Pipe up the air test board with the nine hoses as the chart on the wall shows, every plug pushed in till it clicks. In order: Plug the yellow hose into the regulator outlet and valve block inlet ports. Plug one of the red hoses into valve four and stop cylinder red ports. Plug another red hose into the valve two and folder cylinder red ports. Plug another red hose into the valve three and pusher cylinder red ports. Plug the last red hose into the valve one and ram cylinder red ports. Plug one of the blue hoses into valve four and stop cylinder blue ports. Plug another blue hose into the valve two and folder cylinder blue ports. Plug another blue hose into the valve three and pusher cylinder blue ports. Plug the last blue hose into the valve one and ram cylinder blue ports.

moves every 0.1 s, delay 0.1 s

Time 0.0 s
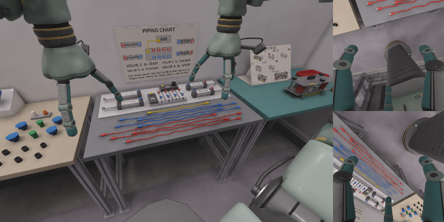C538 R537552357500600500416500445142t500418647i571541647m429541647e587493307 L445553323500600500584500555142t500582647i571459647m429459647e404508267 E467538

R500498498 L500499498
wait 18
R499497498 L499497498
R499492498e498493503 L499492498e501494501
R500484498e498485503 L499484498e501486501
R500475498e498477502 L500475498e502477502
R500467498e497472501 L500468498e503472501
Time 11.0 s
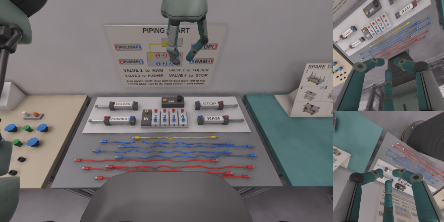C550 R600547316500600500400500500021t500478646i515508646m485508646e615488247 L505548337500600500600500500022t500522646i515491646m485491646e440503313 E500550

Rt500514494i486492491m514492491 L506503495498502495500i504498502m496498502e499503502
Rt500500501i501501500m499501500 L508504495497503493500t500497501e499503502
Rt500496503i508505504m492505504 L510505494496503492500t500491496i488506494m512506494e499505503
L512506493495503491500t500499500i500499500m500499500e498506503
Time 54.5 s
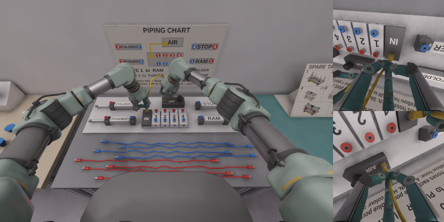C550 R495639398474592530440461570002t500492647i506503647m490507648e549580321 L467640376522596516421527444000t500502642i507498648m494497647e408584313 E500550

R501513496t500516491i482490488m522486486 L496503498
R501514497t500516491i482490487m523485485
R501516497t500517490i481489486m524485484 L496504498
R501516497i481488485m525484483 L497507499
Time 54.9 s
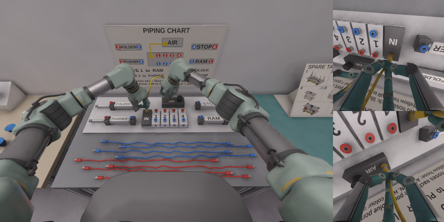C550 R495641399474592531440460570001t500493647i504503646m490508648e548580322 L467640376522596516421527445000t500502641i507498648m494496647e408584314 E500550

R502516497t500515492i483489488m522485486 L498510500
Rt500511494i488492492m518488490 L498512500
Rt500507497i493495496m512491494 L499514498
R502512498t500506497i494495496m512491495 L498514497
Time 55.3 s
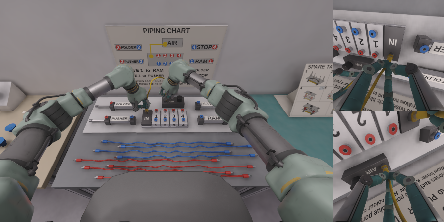C550 R495642399474592531440460569001t500493647i504503646m490508648e548581322 L467641377522596516421528445000t500502641i507498648m494496647e408585314 E500550

Rt500507497i493495496m512491494 L498515498
Rt500508496i491494495m514490493 Lt500486491i467517471m532519472
Ri490494494m515489493 Lt500489493i471515476m528517477
Rt500509495i489493493m516489492 Lt500493497i475513482m523514483
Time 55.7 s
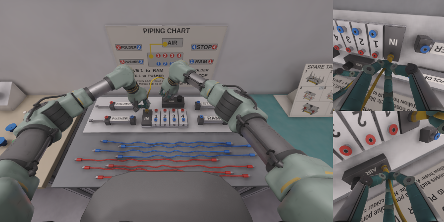C550 R495642399474592531440460569001t500493647i505504646m490508648e548581323 L467641377523596517422528445000t500502641i507498648m494496647e408585315 E500550

Rt500510495i488492493m517488491 Lt500497499i480510487m518511488
Rt500511494i487492492m518487490 Lt500500501i485507491m513509492
Rt500512494i486491491m519487489 Lt500503502i489505494m509506495
Rt500513493i485491490m520486488
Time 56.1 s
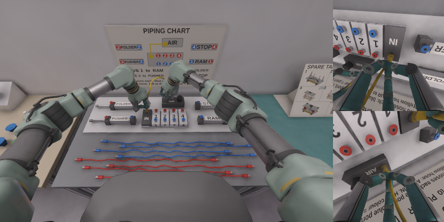C550 R495642399474592531440460570001t500493647i504503646m490508648e547581323 L467641378523596517422528445000t500503643i507498648m494495647e408585315 E500550

Ri484490489m521486487
R502511499t500514492i483489488m522485487 L498513498
R502505500t500515491i482489487m523484485 L500507498
R502499500t500516491m524484485 L502501499
R502495500t500517490i481488486m525483484 L502496499
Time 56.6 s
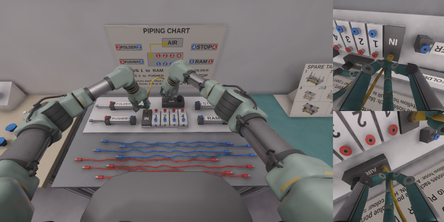C550 R495642399474592530440460570001t500493647i504503646m490508647e548581323 L467641377523596517422528445000t500504643i508497648m494494648e408585315 E500550

R502492500i480488485m526483483 L502493499t500501500i487506493m511508494
R502492499t500514492i484490489m521486487 Lt500499500i486506492m512508493
Rt500510494i489494493m516489491 L501496498t500498499i485506491m513508492
Rt500511494i488494493m517489491 Lt500497499i483506491m514509491
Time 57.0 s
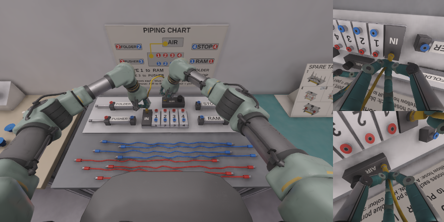C550 R495640398475592529440461570001t500492647i504502646m490507648e549580321 L468640376522596515421526444000t500505643i508499648m494496648e409583313 E500550

Rt500512494i487493492m518489490 Li482507490m515509491
Rt500514493i486493491m519488489 Lt500496498i481507489m516510489
Rt500515492i485492489m520488487 Lt500495498i480508488m517510489
Rt500516491i484492488m521487486 Lt500494497i479508487m518511487
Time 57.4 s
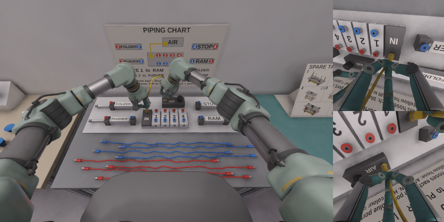C551 R495640397475592529440461570001t500491648i505501646m490506648e550580321 L468639375521596515421526444000t500505643i508499648m494496648e408583313 E500550

Ri483491488m522487486 Lt500494497i478509486m519511487
Rt500517490i482491487m523486485 L500497498t500493496i477510485m520512485
Rt500518490i481490486m524486484 Lt500492496i476510484m521513485
Rt500519489i480490485m525485483 Lt500491495i475511483m522513483
Rt500520488i479489484m526485482 Li475511482m523514483
Ri478489483m527484481 Lt500490495i474512481m524514482
Rt500521487i477488482m528483480 Lt500490494i473512480m525515481
Rt500522486i477488481m529483479 Lt500491495i474511482m523514483
Rt500523486i476487480m529482478 L501497498t500494496i477509485m520512485
Rt500523485i475487479m530482477 L501496498
Rt500524485i474486478m531481476 L501495498
Rt500525484i473486477m532481475
Rt500526483i473485476m532480474 Lt500490495i474511481m523514482
Rt500526482i472485474m533480472 Lt500488493i471513478m527516478
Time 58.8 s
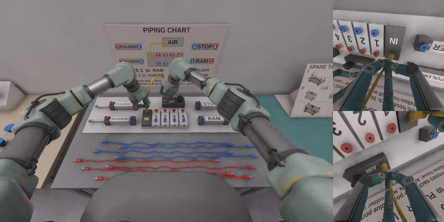C551 R495640397475592529440461570000t500491648i504501646m490507648e550580321 L468639375521597515421526444000t500504643i508499648m495496648e408583313 E500550

Rt500527481i471484473m534480471 Lt500485491i468515474m530517474
Rt500528481i470484472m535479470 Lt500483489i465516470m532519470
Rm535478469 Lt500488493i471513477m526516478
Rt500529480i469483471m533479469 Lt500494497i478509485m520512486
Rt500529479i469482469m534479467
Rt500530478i468482468m534478466 L500495498
Li477509485m520512485
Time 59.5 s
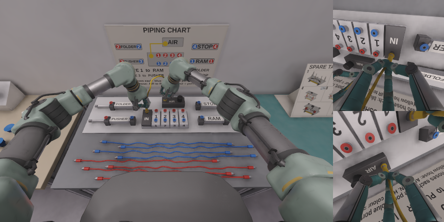C551 R495640397475592529440461570000t500492647i504502646m493506647e550580321 L468639375521597515421526444000t500504643i508499648m495496648e408583313 E500550

hold
L501495498
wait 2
L501495498t500492495i475510483m522513483
L501494498t500489494i472512480m525515480
Lt500487492i469514476m528517476
Lt500484490i466516472m531519472
Lt500482487i463517467m534520467
L500494498t500480485i461519462m536522463
hold
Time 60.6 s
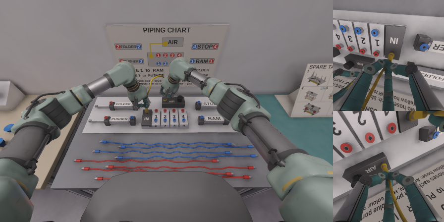C551 R495640397475592529440461570000t500492647i504502646m493506647e550580320 L468638375521597515421526444000t500503642i508499648m495496648e408582313 E500550

Lt500481486i461519463
R501499497 L500498497
R501503497 L500505497
R501504497 L501506497
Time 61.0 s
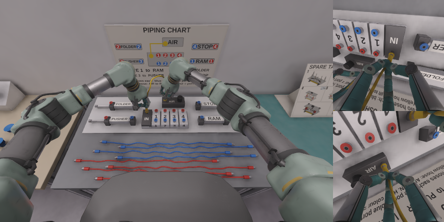C551 R495640397475592529440461570000t500492647i504502646m493506647e550580320 L468639375521596515421526444000t500502642i507500648m495496648e408583313 E500550

R501499497 L500502498
R501497497t500527481i471484472m532480470 L500498498t500484489i464517467m533520468
Rt500514490i485491487m518487485 Lt500495496i479508483m519512483
Rt500499497i502502498m500498496 Lt500508503i498497496m499500496
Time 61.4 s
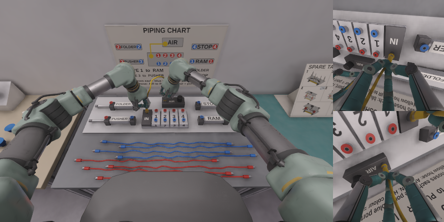C550 R495640398475592530440461570000t500492647i504502646m493506647e549580321 L468639376521596515421526444000t500503642i508499648m495496648e408583313 E500550

Rt500493500i509506501m494502499 Lt500513505i506493499m492496499
Rt500492501i510507502m493502500 Lt500514505i506492499m491496499
Rt500493501i509507502m494501500 Lt500508503i504492499m493497499
Rt500497500i504502501m497500500 Li503496500m497499500
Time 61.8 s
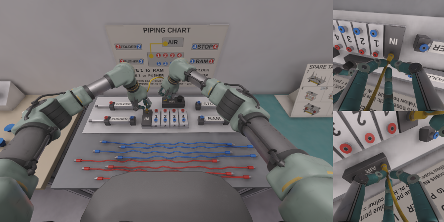C551 R495640397475592530440461570013t500485647i512507646m487508646e550580321 L468639375521597515421526444013t500515646i513493646m488493646e408583313 E500550

Rt500501500i501500500m499500500 Li501499500
R502498498t500498500i501501500m499501500 Lt500502500i502500501m498499501
R502498497t500498500i501501500 L499498498
R504496494 L496497496t500502500
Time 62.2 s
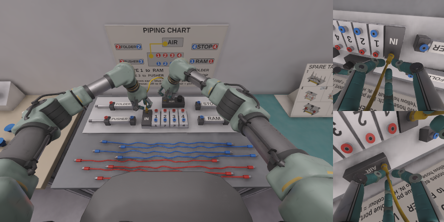C550 R495640397475592530440461570019t500482647i515509647m485508646e550580321 L467639375521597515421526444019t500517647i515491647m485491647e408583313 E500550

R507495491 L493495493
R511491487 L489492490
R514486483e527497499 L486486486
R517480474 L481480480
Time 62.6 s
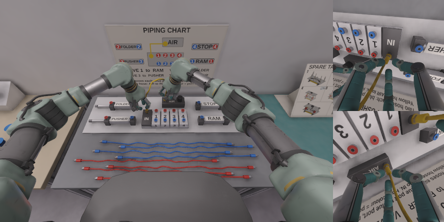C550 R498638394475592530440461570020t500482647i516509647m484509646e556581320 L464637373521597515421526444020t500518647i516491647m484491647e404582311 E500550

R518475461499499498500 L479475470499501502500
R516476449497496495500 L482476460498503505500
R510482441495492490500 L489482452497506510500
R505489437493489485500 L496489449495508513500
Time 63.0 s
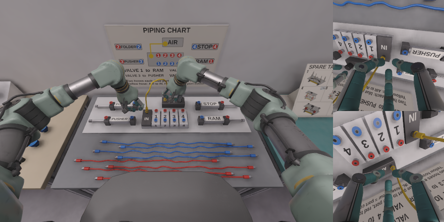C550 R503632383477593528438464569020t500482647i516509647m484509646e568579320 L458631364519597514420523445020t500518647i516491647m484491647e396579308 E500550

R501495435492487483500 L499495447494509515500
R500497434491487482500 L499498447494509516500
R501499434491487482500 L497499446494509517500e503487506
R505498434491487481500 L493499447494509517500e505486507
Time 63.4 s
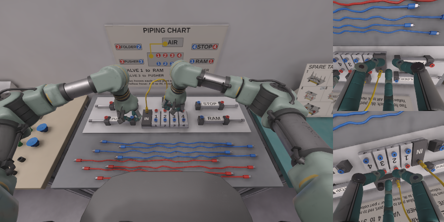C550 R504630359494598517422484561020t500482647i516509647m484509646e572572321 L457629344501600507411504454020t500518647i516491647m484491647e393571309 E500550

R513498435491486482500 L490499448494509516500
R524498439492487482500 L487499452495509515500
R535499443492488484500 L486499455495508514500
R543499448493489485500 L487498459495507514500
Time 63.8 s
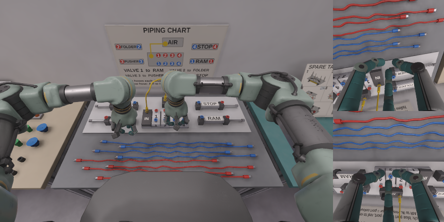C550 R509630341509599510414503550020t500482647i516509647m484509646e572566322 L453629330486599503408488462020t500518647i516491647m484491647e393567310 E500550

R547499451493490486500 L488499461495507513500
R549499452493490486500 L488499462495507513500
R550500453493490486500e518487495 L488500462496507512500
R550502453493490486500e518493494 L487501462496507512500
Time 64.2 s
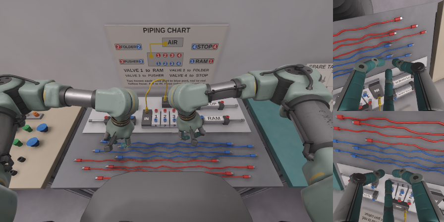C550 R524630325524597505410520539020t500482647i516509647m484509646e578560321 L448629317472596500408473471020t500518647i516491647m484491647e395562313 E500550

R549504453493490486500e516497494 L487503462496507512500
R549508454493491486500 L487507463496507512500
R549513456493490486500 L487512463496506512500e519509508
R551518461494490485500 L487518465496507513500
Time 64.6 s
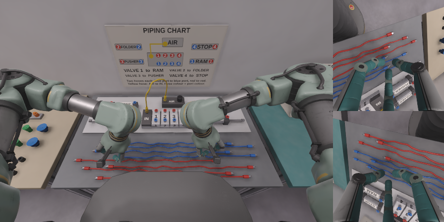C550 R543632308540592501411538525020t500482647i516509647m484509646e585558319 L442632304457590498411458481020t500518647i516491647m484491647e401560316 E500550

R553523468493490485500 L486523467495507513500
R555526473493489484500e516523489 L485527472495508514500
R555529476493489484500e518527487 L485529479495508514500
R549529478493488484500e512529489 L487530486495508514500
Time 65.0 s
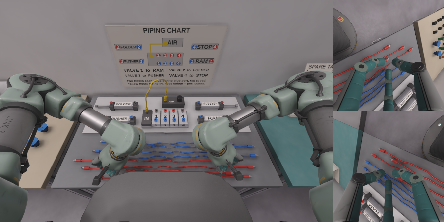C550 R559639299553585500416553513020t500482647i516509647m484509646e589562317 L438639295446584498417446489020t500518647i516491647m484491647e407565319 E500550

R539529483494489485500 L490529492496507513500
R526528489495491488500 L493528496497506510500
R515527494 L496527498
R506521497 L498521499
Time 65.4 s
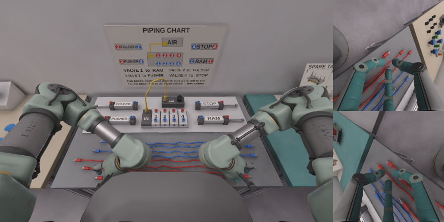C550 R572649294566575501425566499020t500482647i516509647m484509646e591571314 L434648293434575499425434498020t500518647i516491647m484491647e415573320 E500550

R502512498 L499513499
L499505498500500500500
hold
L500499499
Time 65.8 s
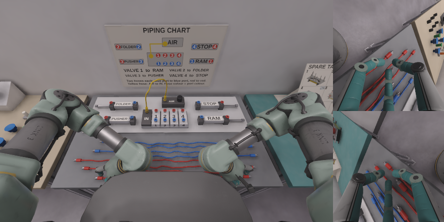C550 R573654294567574502426567498020t500482647i516509647m484509646e591576313 L434653293433574499426433499020t500518647i516491647m484491647e416578318 E500550

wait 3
R499499500
R498499500 L499501500
hold
R498499500 L499501500
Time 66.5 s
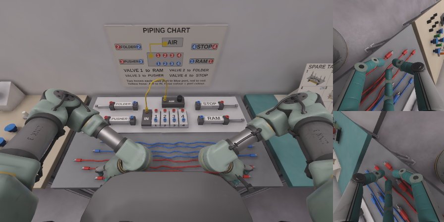C550 R573654294567574502426567498020t500482647i516509647m484509647e591576313 L434653293433574499426433499020t500518647i516491647m484491647e416578318 E500550

hold
hold
hold
R507506498 L493506499e489509493
R513512497 L487513499
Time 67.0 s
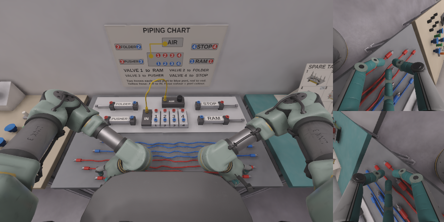C550 R573654294567574502426567498020t500482647i516509647m484509646e591576313 L434654293433574499426433499020t500518647i516491647m484491647e416579318 E500550

R516518497500501500500 L484519498
R513519498 L487519498501501500500
R508516499e511516486 L492516499
R504513499 L496513499
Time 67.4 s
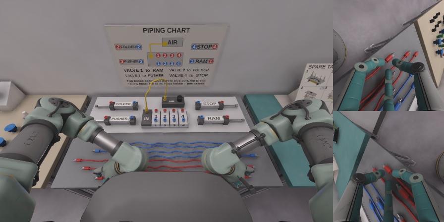C550 R577659294567574501426567498020t500482647i516509647m484509646e595580309 L429659293433574499426433499020t500518647i516491647m484491647e410584315 E500550

R501508499 L499508500
R500505499t500504500i496498500m503498500 L500506499500500500500t500496500i496502500m504502500
R499503499t500505500i496497500m504498500 L500503499t500495500i495503500m505502500
R499503499t500505500i496498500m504498500 L500503499t500495500i495502500m505502500
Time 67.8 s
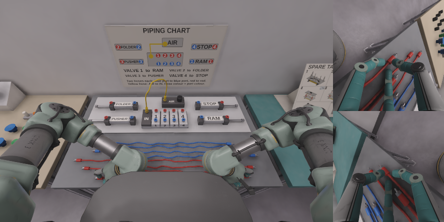C550 R578663294567574501426567498016t500483647i514508647m486508646e597584306 L429663293433574500426433500016t500516647i514493647m485493647e410587313 E500550

Rt500505500i496498500m504498500 Lt500495500i495502500m505501500
Rt500505500i496499500m504499500 Lt500495500i495501500m504501500
R500501499t500499500i496499501m504500501 L499501499t500500499i495501500m504501500
R500500499t500499499i495499500m504499500 L499500499t500500499i495501500m505501500
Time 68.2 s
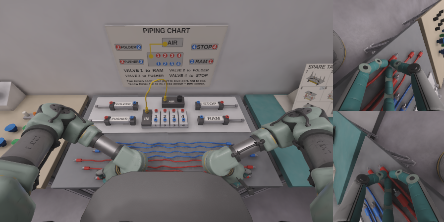C550 R578664294567574501426567499007t500487648i510504646m490504646e597584306 L429663293433574500426433500007t500513648i510496647m490496647e410587313 E500550

R501495499i495499500m505499500 L499496499i494502500m505502500
R501489498i494499500m506499500 L499489499i499499500m504500500
R500479498500500502500i498501499m506498499 L500479499500500498500t500492497i489504494m510504494e493485504
R498470498500500505500t500507497i488494493m511494493 L502470499500500495500t500491496i488506492m512506492
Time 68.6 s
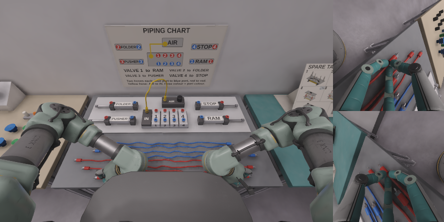C550 R578662294567574501426567498007t500486646i509505649m490505649e597582307 L429662293433574500426433500006t500513647i509496649m490495648e410585314 E500550

R496465499500500507500t500503500i495498498m504498498 L503466499500500492500i486507492m512506492
R494465498500500509500t500503501i496500499 L504466498500500491500t500498499i490504495m510504495
R494471499500500509500t500502501i497501499m503501499 L505471499500500491500t500498499i489503495m511503495
R495477499500500508500t500504500 L505477499500500492500t500497499i488504494m512504494
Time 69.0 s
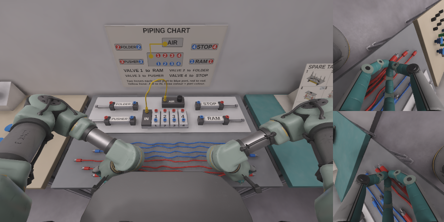C550 R576652293560580501420560498004t500490646i509503648m491503648e602573306 L430652293440580500420440500000t500507644i508499647m491498647e405577315 E500550

R497486499500500505500t500505500 L503486499t500496498i487505493m513504493
Rt500505497i488495494m511495494 Lt500495498i486505492m514505492
Ri487494494m512494494 L500497499t500495497i485506491m516506491
Rt500504497i487494494m512494494 Lt500494496i484506490
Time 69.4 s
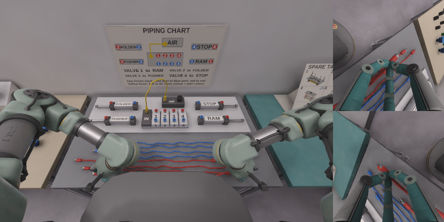C550 R575647294555583501417555498000t500494646i508503648m491504648e605570305 L431647293444583500417444500000t500507644i508499647m492498647e402574314 E500550

Rt500504498i487494494m513495494 Lt500493496i483507489m518507489
Rt500505498i486495493m514495493 Lt500492496i482507489
Rt500506497i485494491m515494491 Lt500492496i480508488m519508488
Rt500507497i484493491m516494491 Lt500491495i480509487m520508487
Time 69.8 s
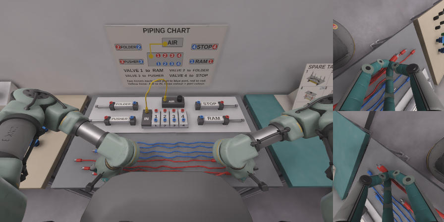C550 R575647293555583501417555498000t500494645i508502648m492502648e605570305 L431647293444583500417444500000t500506644i508499647m492499647e402574314 E500550

Rt500507496i483493489m517493490 Lt500490494i479509485m521509486
Rt500508495i482492488m518492489 Li478510485m522510485
Rt500509495i481491488m519492488 Lt500489493i477510483m523510484
Rt500510495i480491487m520491487 Lt500488493i476511483m524510483
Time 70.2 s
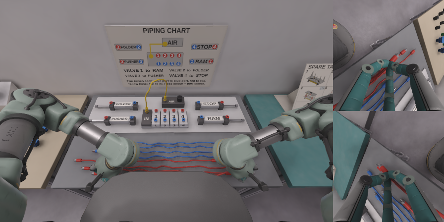C550 R575647294556583501417556498000t500495645i508502648m492502648e605570305 L431647293444583500417444500000t500506644i508499647m492499647e402574314 E500550

Rt500510494i479490486m521491486 Lt500487492i475511481m525511482
R500498503500500501500t500511494i478490485m522490486 L500498500500500499500i474512481m526512481
R500496512501501503500t500512493i477489484m523489484e510499492 L500496502501499497500t500486491i473512479m527512480
R500491522503503506500i476489483m524489484e519495485 L500492508502498494500t500485491i472513479m527512479e480498491
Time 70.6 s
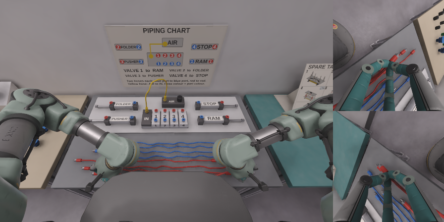C550 R575647294555583501417555498000t500495645i508502648m492502648e605570305 L431647293444583500417444500000t500506644i507499647m492499647e402574314 E500550

R501485529505505511500t500513492i475488482m525488482 L500485519503495489500t500485490i471513477m528513478e466494482
R504479531507507516500t500514491i474488481m526488481 L501479529505494485500t500484490m529513477
R507475530508508519500t500515491i473487480 L503475533506493482500t500483489i470514475m530514476
R509474526509509521500t500516490i472486478m527487479 L506474531507493480500i469515474m531514475
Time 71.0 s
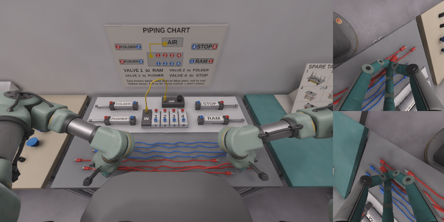C550 R575643303544590503410544506000t500495645i507502648m492502648e617567295 L432643300456590500411456493000t500505644i507499647m492499647e390571308 E500550

R512474521509509521500m528486478 L512474526506492480500t500482488i468515473m531515474
R515474517509509521500t500517489i471485476m529486477 L517474523506492480500t500482487i467516472m532515472
R517475512509509521500i470485475m530485476 L522475521506492480500t500481487i467516471
R518476510509509521500t500518488i469485474m531485475 L525476519506492480500t500480486i466516469m534516470
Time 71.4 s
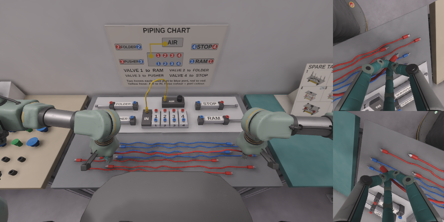C550 R578636310525597507404523518000t500495645i507502648m492502648e627563282 L436636308474597503405475484000t500505643i507499647m492499646e382568303 E500550

R518478510509509520500t500519487i468484473m532484474 L528477518506492480500t500480486i465517468m534517469
R517479512509508520500i467484472m532484473 L530480517506493480500t500479485i465517467m535517468
R515482516509508520500t500520486i467483471m533483471 L532483517506493480500
R514486518509509521500i466483469m534483470 L533487516506492480500
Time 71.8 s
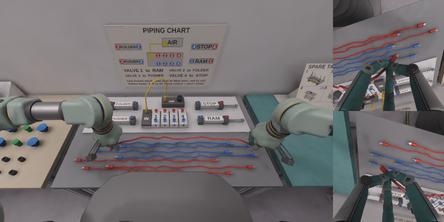C550 R584628315501599517405496530000t500496644i507502648m492502648e638557260 L447628316498600509404501473000t500505643i507499647m492498646e378568299 E500550

R513490518509509521500t500521485i465482468m535482469 L534490515506492480500e503519496
R513494516509509521500t500522485m535482468 L536494513506492480500
R512496512509509521500t500522484i464482466m536482467 L536496511506492480500
R510498510509509521500t500523483i463481465m537481465 L537498509506492480500
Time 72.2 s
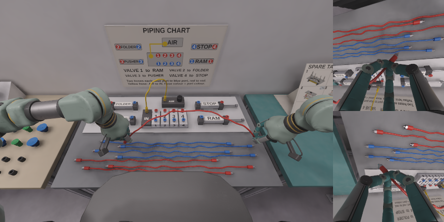C550 R588626321480594527412470538000t500496644i507502648m493502648e640555248 L459625321519597516409524466000t500505643i507499647m493498646e379574298 E500550

R509498508510509521500i463481464 L538499508506492480500
R509499508510509520500 L539500508506493480500
R508499508509509520500 L539500508506493480500
R507499509509509520500 L539499509507492480500
